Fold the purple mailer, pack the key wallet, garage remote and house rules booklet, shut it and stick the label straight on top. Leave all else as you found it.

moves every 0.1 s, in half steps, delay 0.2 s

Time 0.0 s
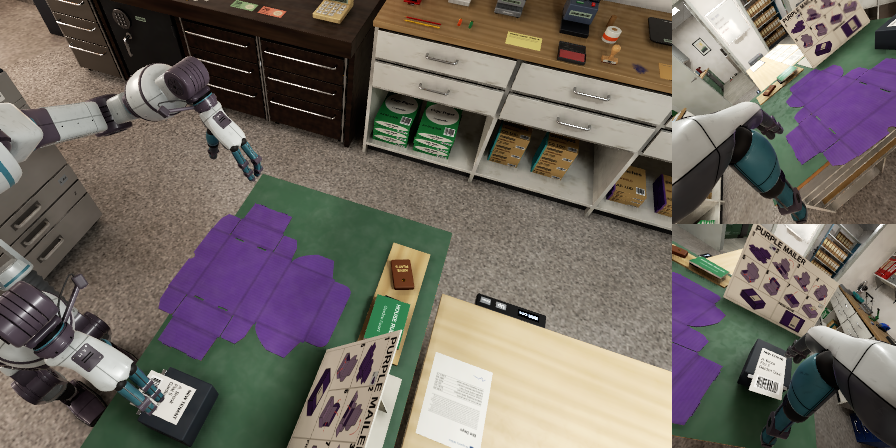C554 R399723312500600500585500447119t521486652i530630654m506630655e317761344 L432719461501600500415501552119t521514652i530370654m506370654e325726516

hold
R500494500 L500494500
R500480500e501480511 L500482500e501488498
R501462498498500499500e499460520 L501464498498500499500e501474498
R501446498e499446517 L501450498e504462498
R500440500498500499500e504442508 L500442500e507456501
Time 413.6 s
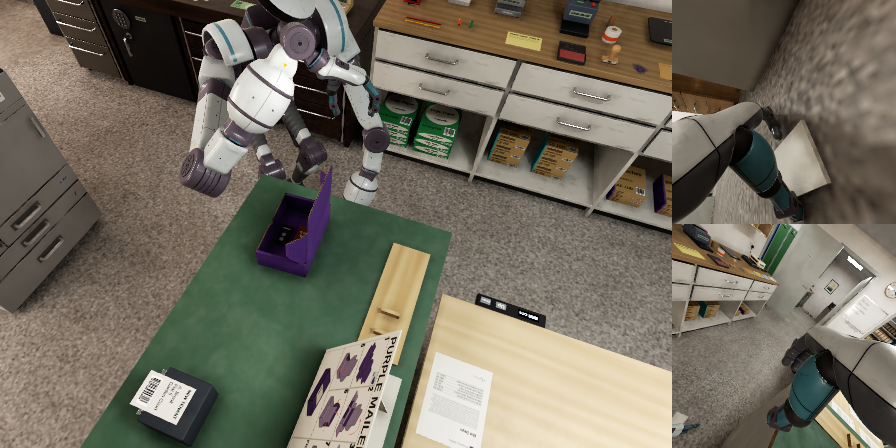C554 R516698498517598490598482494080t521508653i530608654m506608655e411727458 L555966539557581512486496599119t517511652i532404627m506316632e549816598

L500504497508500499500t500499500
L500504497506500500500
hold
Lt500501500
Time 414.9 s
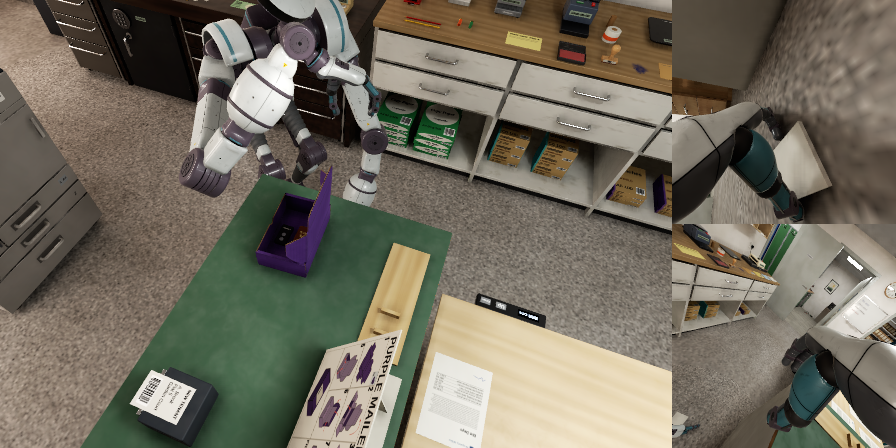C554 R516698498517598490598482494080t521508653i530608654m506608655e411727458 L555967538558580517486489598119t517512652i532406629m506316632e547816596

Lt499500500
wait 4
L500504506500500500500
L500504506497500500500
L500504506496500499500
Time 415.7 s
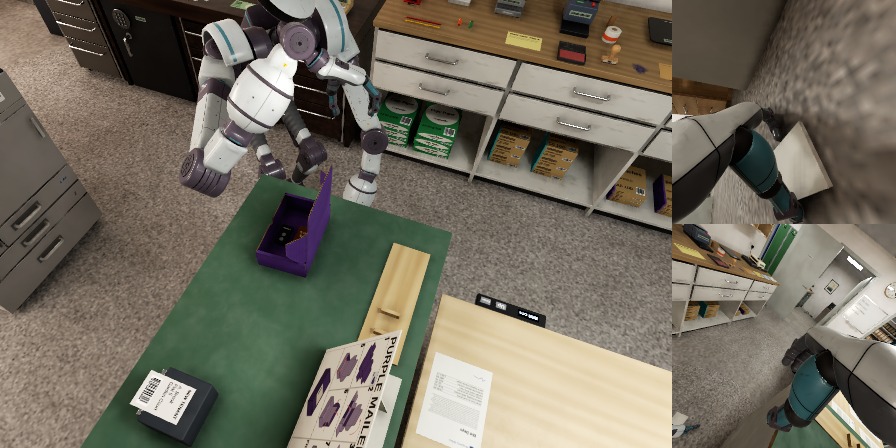C554 R516698498517598490598482494080t521508653i530608654m506608655e411727458 L555967538558580517486489598119t517513651i532407629m506316632e547816596

L500502503496500499500
L500502503497500500500
hold
Lt501501500i501501501
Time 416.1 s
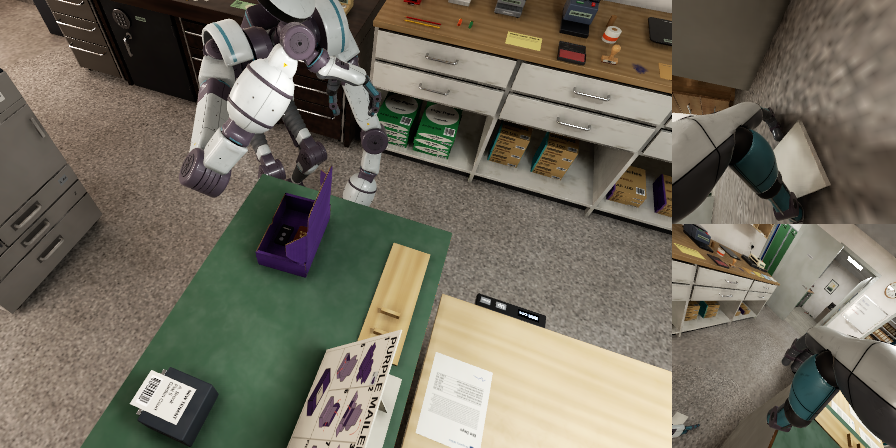C554 R516698498517598490598482494080t521508653i530608654m506608655e411727458 L555967538558580515486492599119t517513651i533407629m506316632e547817597

Lt501505499i501502501
hold
Lt500503499
Lt500497501
Lt500495501
hold
Lt500497501
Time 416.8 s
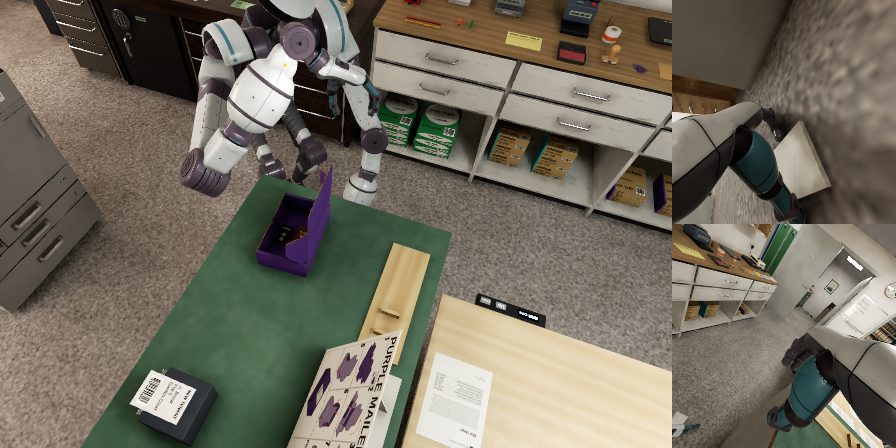C554 R516698498517598490598482494080t521508653i530608654m506608655e411727458 L555967538557581514485493599119t517515651i534408630m506316632e548817597

Lt501502499
Lt501503499
Lt502502499
Lt501503499
L500502503500502500500t499500500
Lt499499501
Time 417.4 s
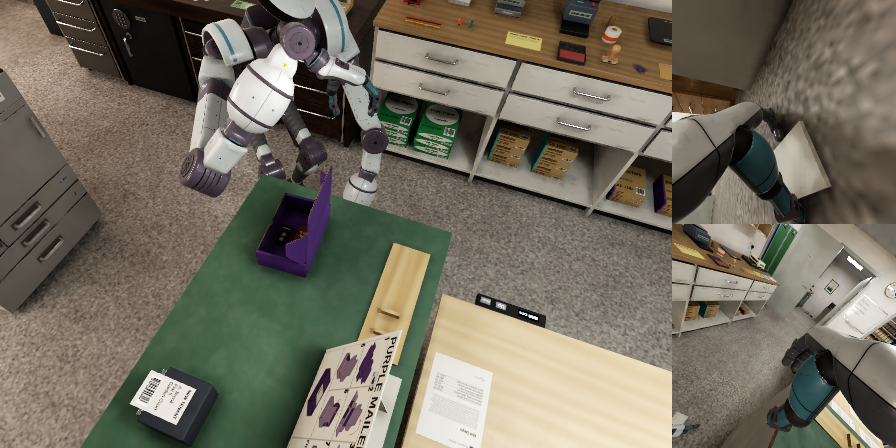C554 R516698498517598490598482494080t521508653i530608654m506608655e411727458 L555967538557581514485493599119t518515650i534408630m506316632e548817597

L499502502497500500500t499498501
L499500502t500497501
Li500501501
L500500500498500499500t502500500i500502501
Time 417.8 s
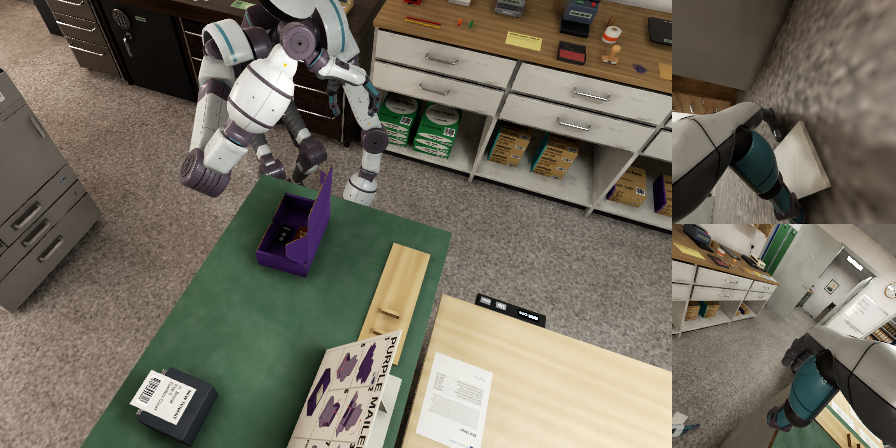C554 R516698498517598490598482494080t521508653i530608654m506608655e411727458 L555967538557581513486494599119t517515651i534409630m506316632e548817598

L500500500497500500500t503501500
Lt504500500i501502501
hold
L500500500497500500500t505500500i501502501
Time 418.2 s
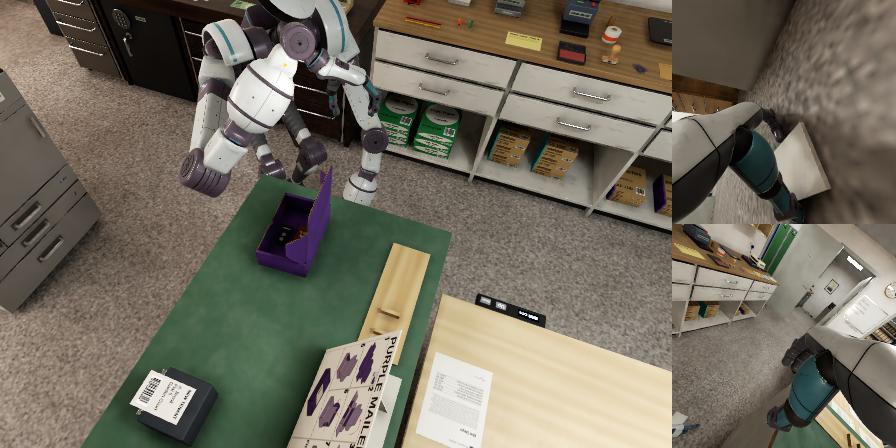C554 R516698498517598490598482494080t521508653i530608654m506608655e411727458 L555967538557581512486495599119t517514651i534410631m506316632e548817598

hold
L500500503t504499501i500502501
hold
Lt503499501i500502500
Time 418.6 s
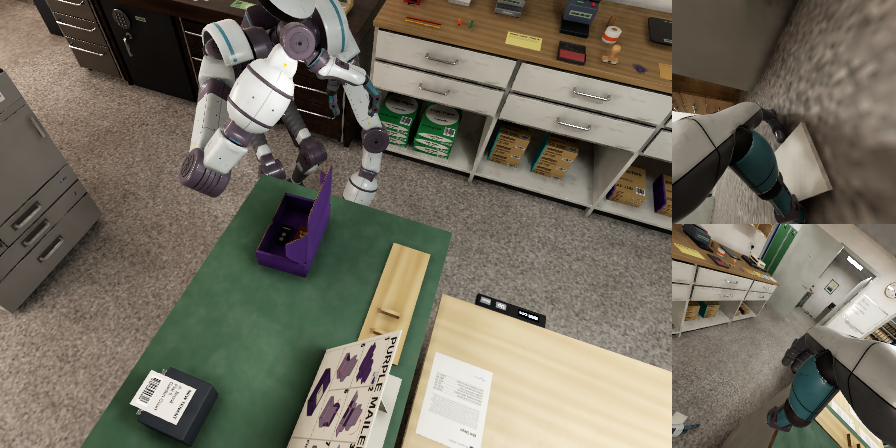C554 R516698498517598490598482494080t521508653i530608654m506608655e411727458 L555967538557581511486496599119t518515650i535412632m506316632e548817599

Lt502499500i500502500
Lt501499500i501503500
L500500503497500500500t500498500
L500500503496500499500i500503501
L500498503494500500500t499498501
L500498500494500500500
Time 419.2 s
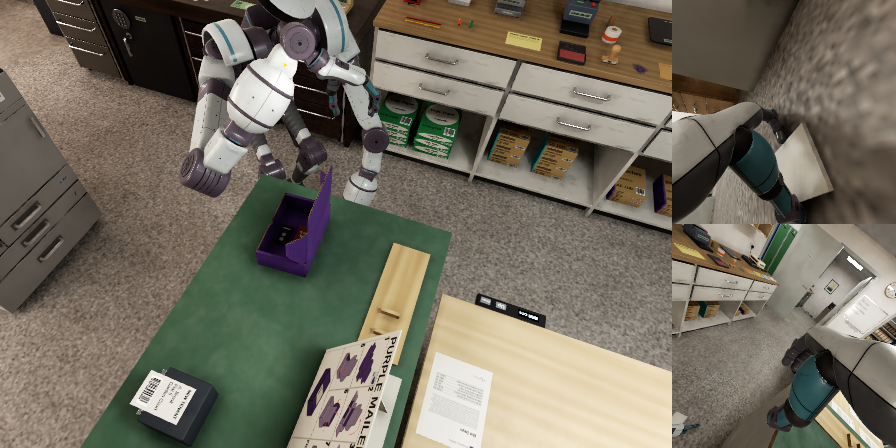C554 R516698498517598490598482494080t521508653i530608654m506608655e411727458 L555967538557582511486497599119t519515650i536413633m506316632e549816599

L503498500493500499500t501498501
L500496500493500499500t502497501i500502500
L502496501492500501500t503497501i500502500
L500496500492500501500
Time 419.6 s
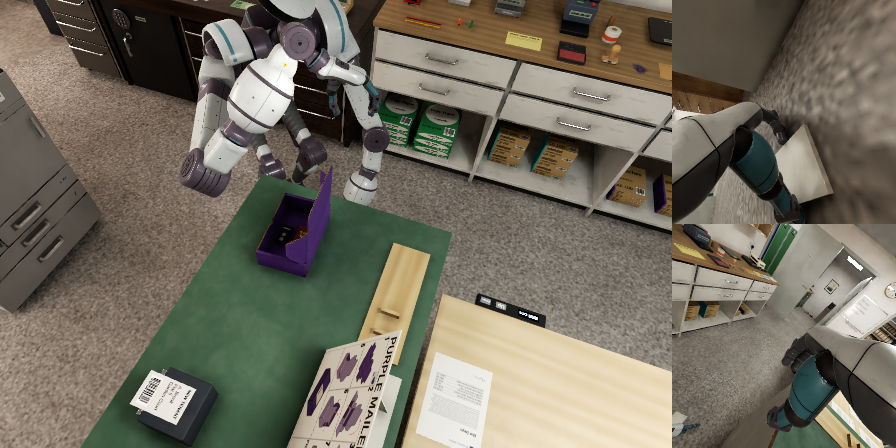C554 R516698498517598490598482494080t521508653i530608654m506608655e411727458 L555966538557582507486501599119t517516650i535414634m506316632e549817600

hold
Lt501497501i500502500
hold
Lt501497501i500503500
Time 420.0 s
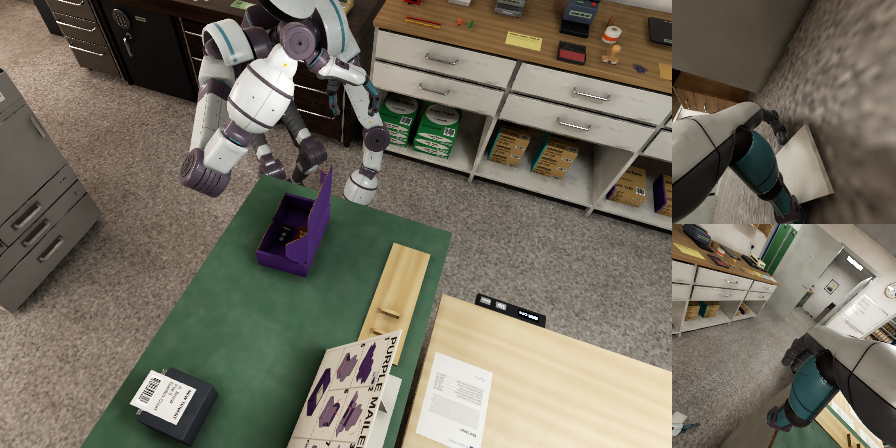C554 R516698498517598490598482494080t521508653i530608654m506608655e411727458 L555965539557582504486505599119t517516650i536415635m506316632e550817601

Li500503500
L500504500503500500500
L501506498504500501500i500503500
L504506498505498512500
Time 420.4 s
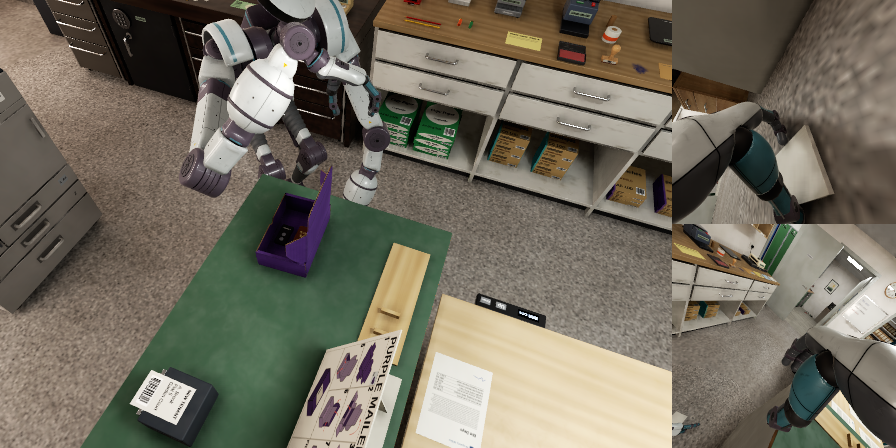C554 R516698498517598490598482494080t521508653i530608654m506608655e411727458 L555965538557582504486505599119t517516650i536415635m506316632e550817601

L506504500505498522500
L507504501504498529500t501496501
L506504502504498532500e544474503
L507504501504498535500
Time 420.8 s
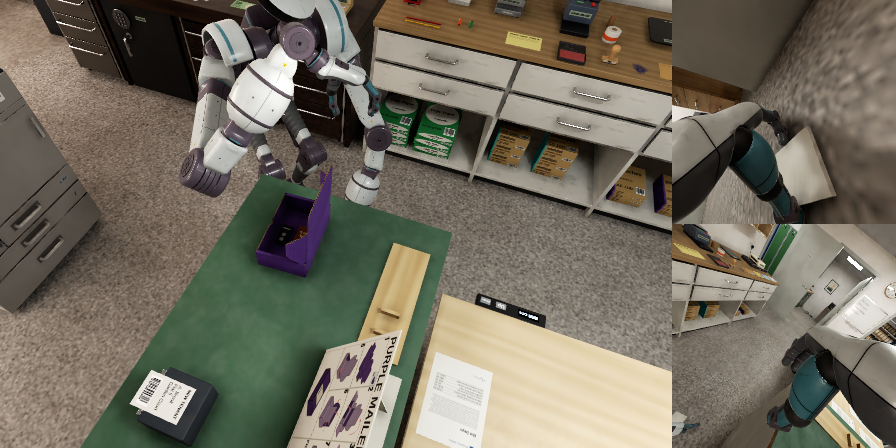C554 R516698498517598490598482494080t521508653i530608654m506608655e411727458 L555966538550586507485500599119t516517649i537416636m506316632e553815601

L507504501501498535500t502496502
L506502502501498530500t503496502
L506502502502498523500t504496502
L504502501501498514500
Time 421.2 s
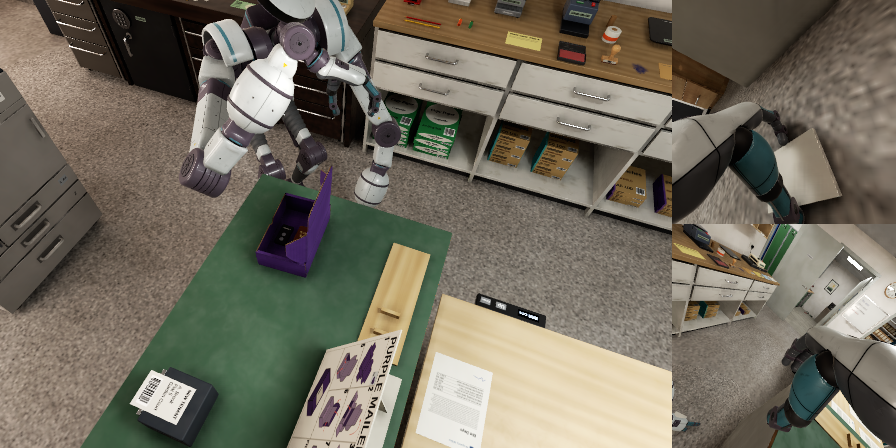C554 R516698498517598490598482494080t521508653i530608654m506608655e411727458 L556967538529595510485495599119t516517649i537416636m506316632e561811602

hold
L500502503499500502500
hold
hold
